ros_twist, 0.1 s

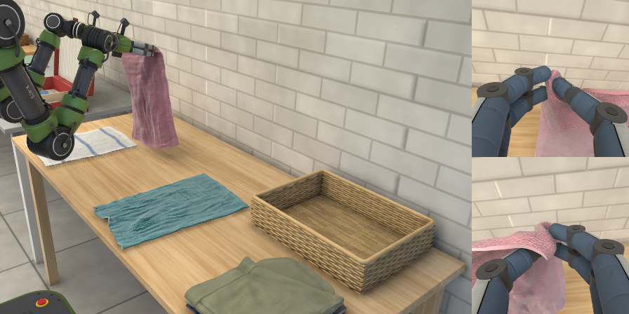R 617 -21 452, 96 -1 -29, -1 -100 0, 0, tips 0 -7 146, 12 7 147, -12 8 148. L 617 198 452, 95 -7 -29, -7 -100 2, 0, tips 0 10 146, 12 -8 148, -12 -7 147. Base. Camera -180 -1498 777, 58 71 -41, 78 -62 2

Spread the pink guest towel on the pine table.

right_twist: {linear: {x: 0.131, y: -0.034, z: 0.000}, angular: {x: 0.00, y: 0.00, z: 0.00}}
right_gripper: {position: 0.001}
right_thumb: {thumb_x: 0.000, thumb_y: 0.000, thumb_z: 0.000}
right_index: {index_x: 0.000, index_y: 0.000, index_z: 0.000}
right_middle: {middle_x: 0.000, middle_y: 0.000, middle_z: 0.000}
left_twist: {linear: {x: 0.122, y: -0.038, z: -0.008}, angular: {x: 0.05, y: -0.06, z: 0.10}}
left_gripper: {position: 0.000}
left_thumb: {thumb_x: 0.000, thumb_y: 0.000, thumb_z: 0.000}
left_index: {index_x: 0.000, index_y: 0.000, index_z: 0.000}
left_middle: {middle_x: 0.000, middle_y: 0.000, middle_z: 0.000}
cmd_vel: {linear: {x: 0.000, y: 0.000}, angular: {z: 0.00}}
